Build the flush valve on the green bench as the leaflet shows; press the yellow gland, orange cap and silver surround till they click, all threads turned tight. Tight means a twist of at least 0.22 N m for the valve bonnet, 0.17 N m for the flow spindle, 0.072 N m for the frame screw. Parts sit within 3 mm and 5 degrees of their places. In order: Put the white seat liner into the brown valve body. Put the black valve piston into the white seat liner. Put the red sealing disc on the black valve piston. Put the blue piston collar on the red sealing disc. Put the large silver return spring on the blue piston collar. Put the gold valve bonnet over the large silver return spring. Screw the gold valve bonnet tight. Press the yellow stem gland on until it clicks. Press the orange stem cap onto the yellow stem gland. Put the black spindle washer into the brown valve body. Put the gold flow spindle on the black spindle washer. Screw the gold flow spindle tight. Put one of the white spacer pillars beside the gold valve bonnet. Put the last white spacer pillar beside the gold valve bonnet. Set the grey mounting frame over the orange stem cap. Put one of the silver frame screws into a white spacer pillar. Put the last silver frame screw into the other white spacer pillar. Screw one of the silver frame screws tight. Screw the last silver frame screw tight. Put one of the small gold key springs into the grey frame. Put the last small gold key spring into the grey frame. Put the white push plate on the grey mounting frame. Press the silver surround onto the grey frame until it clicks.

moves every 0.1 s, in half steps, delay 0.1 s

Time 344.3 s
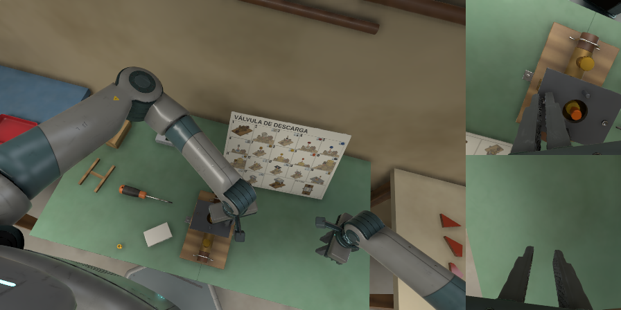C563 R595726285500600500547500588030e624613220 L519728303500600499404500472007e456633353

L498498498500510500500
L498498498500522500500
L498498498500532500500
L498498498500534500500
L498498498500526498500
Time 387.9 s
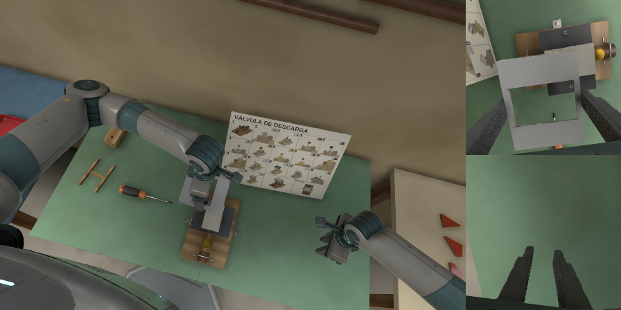C563 R595726285500600500547500588030e624613220 L500709320500600501477501403106e425651358

L531560429
L515572458
L504566483
L498558492
L498536498
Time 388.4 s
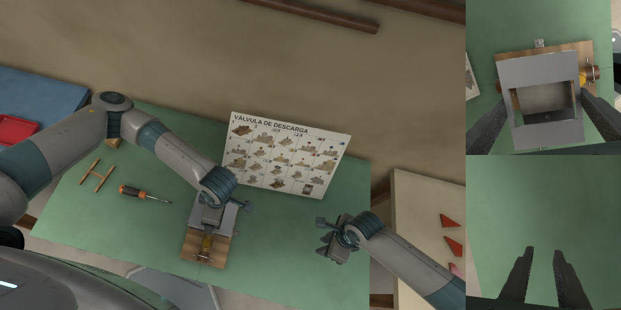C563 R595726285500600500547500588030e624613220 L507719307500600500477500403106e436656353

L498520498
hold
hold
hold
hold
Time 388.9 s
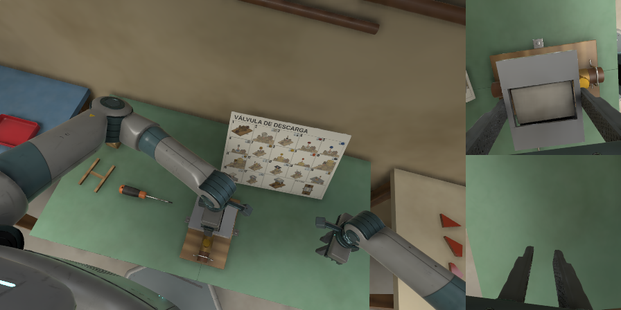C563 R595726285500600500547500588030e624613220 L507724307500600500477500403106e435658352

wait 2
L498502498500498500500
L496506499500494500500
hold
L496504499
hold
L497502497
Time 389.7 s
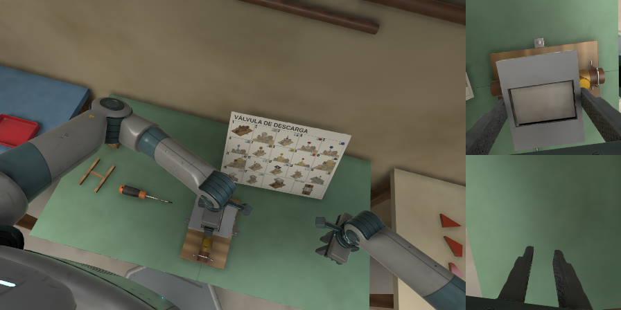C563 R595726285500600500547500588030e624613220 L506725307500600500479500402106e434659351

hold
L500502498
hold
L498500502
L496500501
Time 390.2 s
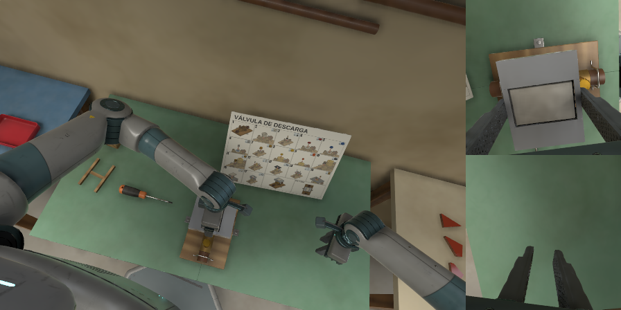C563 R595726285500600500547500588030e624613220 L507725307500600500479500402106e434659351

L494500499
L495500497
hold
L499500496
L500502498
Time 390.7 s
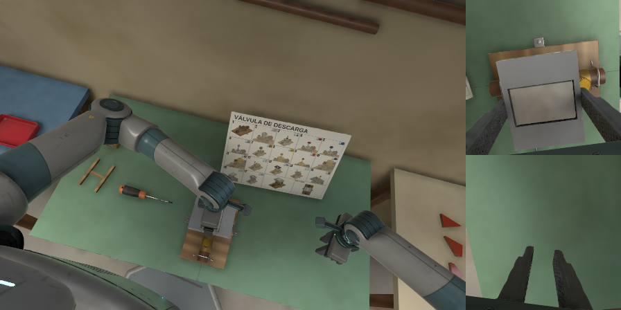C563 R595726285500600500547500588030e624613220 L506726307500600500479500402106e434660351

L500502500
L498502502
L496502501
hold
hold
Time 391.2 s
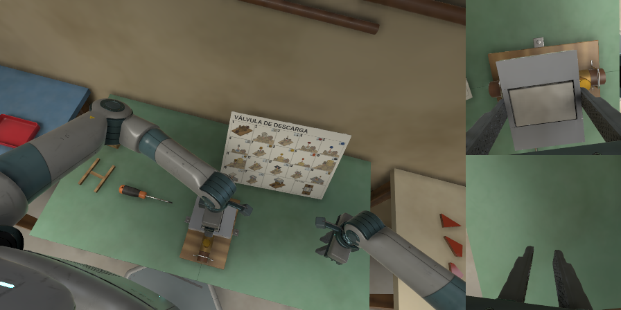C563 R595726285500600500547500588030e624613220 L506726307499600500479500402106e434660351

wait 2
L498500498
L498496498
hold
L498498500
L498500500
L496502499
hold
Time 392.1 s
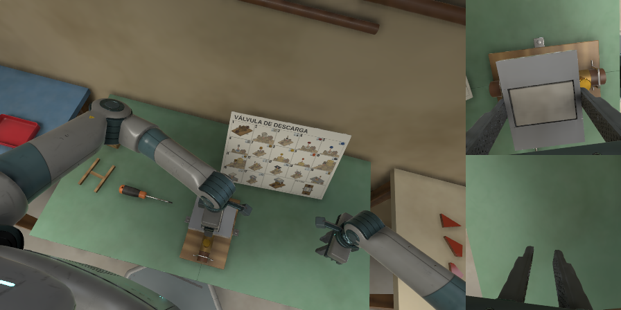C563 R595726285500600500547500588030e624613220 L506726307500600500479500402106e434660351

hold
L497500497
L499502496
hold
L500502500
hold
L498498502
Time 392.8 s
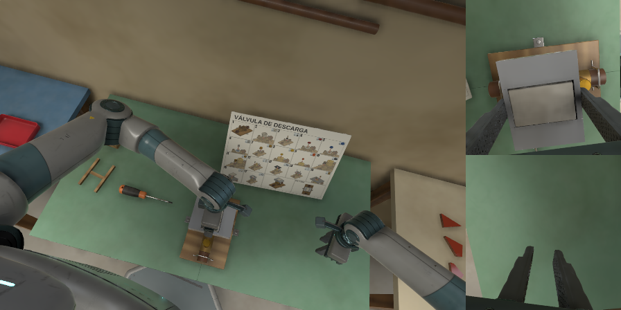C563 R595726285500600500547500588030e624613220 L506727307500600500479500402106e434660351

hold
L496498501
L496498499
L497498497
L499498496
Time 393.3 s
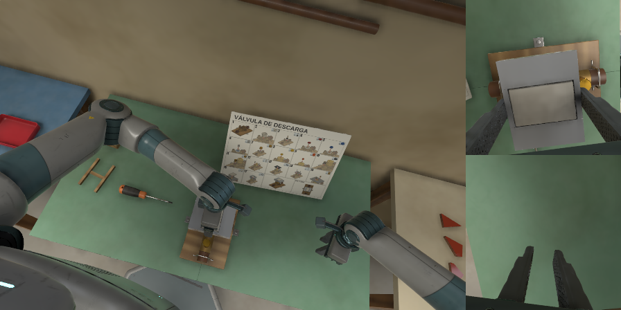C563 R595726285500600500547500588030e624613220 L506726307500600500479500402106e434660351

L502498498
hold
L498498500
hold
hold
L498502500
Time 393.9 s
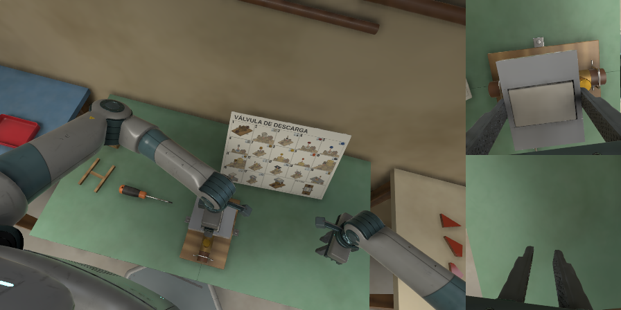C563 R595726285500600500547500588030e624613220 L506727307500600500479500402106e434660351

L498504500
L498508498
L498510498
L498514498
L498518498
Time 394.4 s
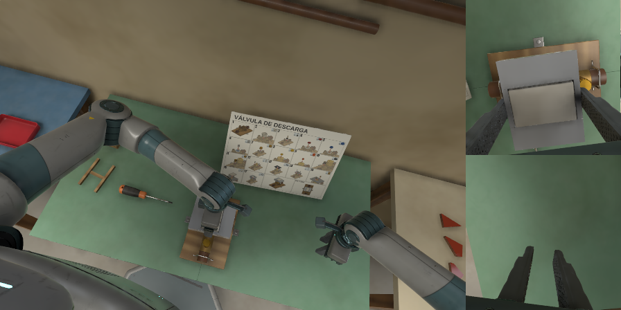C563 R595726285500600500547500588030e624613220 L506727307500600500479500402106e434660351

L498520498
L498524498
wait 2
L498516500
L498510500
L498504500
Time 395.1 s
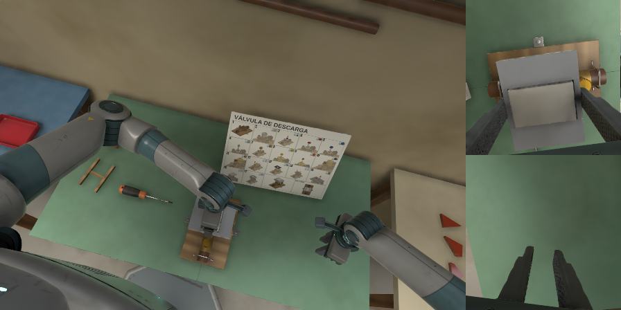C563 R594726285500600500547500588030e624613220 L506727307500600500479500402106e434660350

L498500500
L498498500
hold
hold
L500498500500500500510
hold
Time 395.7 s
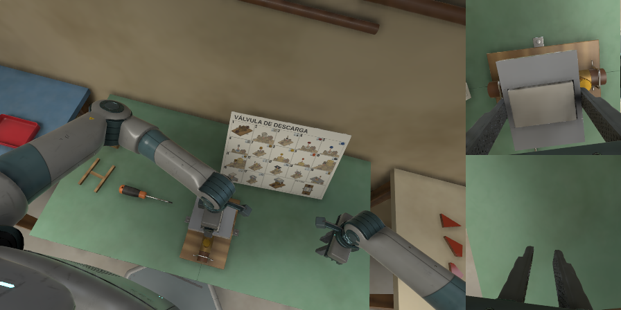C563 R595726285500600500547500588030e624613220 L506727307500600500479500402106e434660351

hold
hold
L496496499
L496480499
L496458499
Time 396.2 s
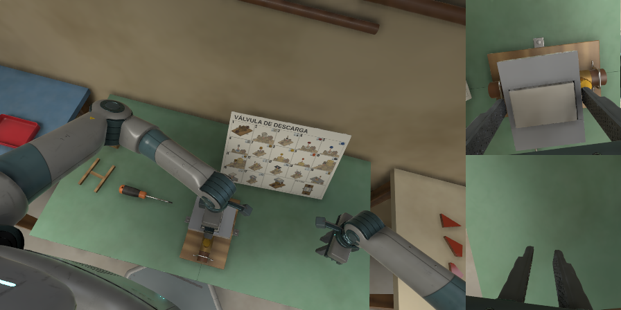C563 R595726285500600500547500588030e624613220 L506727307500600500479500402116e434660351

L498428498
L498406498
L498392498e520440526
L498390498e526422531
L498404498e526412533
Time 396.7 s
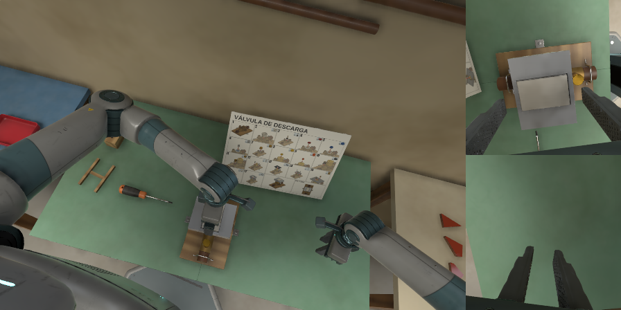C563 R595726285500600500547500588030e624613220 L506711307500600500479500402116e436654354

L496426499e520424526
L496454499500500500500
hold
hold
L498496498
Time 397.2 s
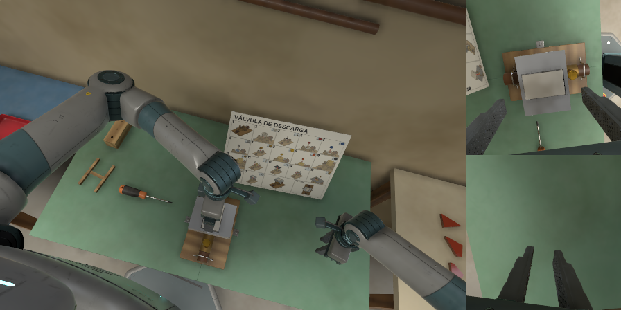C563 R595726285500600500547500588030e624613220 L506700307500600500479500402116e439641358

hold
hold
hold
hold
hold
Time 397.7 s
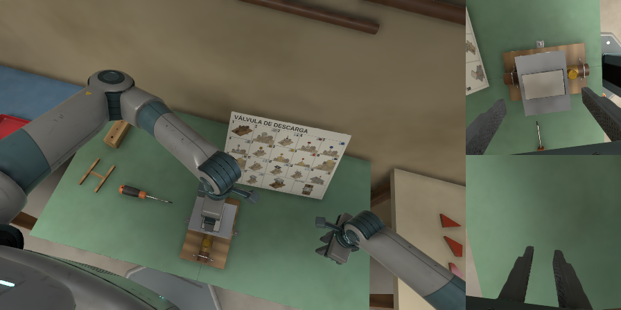C563 R595726285500600500547500588030e624613220 L506700307500600500479500402116e440641358

hold
hold
hold
hold
hold
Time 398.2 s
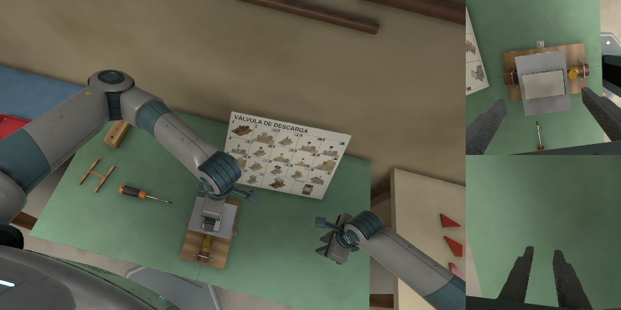C563 R595726285500600500547500588030e624613220 L506700307500600500479500402116e440641358

done
